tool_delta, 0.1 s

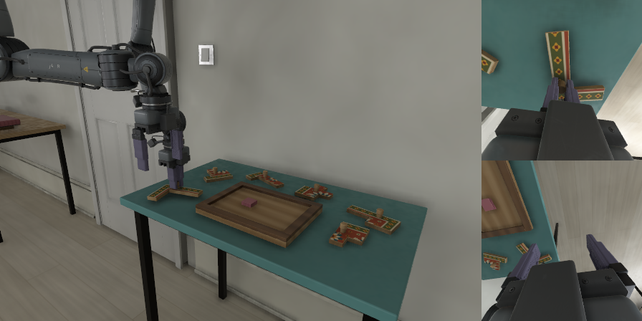R -191 229 696, 0 100 0, -58 0 -81, 94. L -214 395 941, 0 100 0, -58 0 -81, 16. Base. Camera 434, 0 32 95, 100 0 0

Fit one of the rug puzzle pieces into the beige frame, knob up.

R500500500 L499499465500500500484
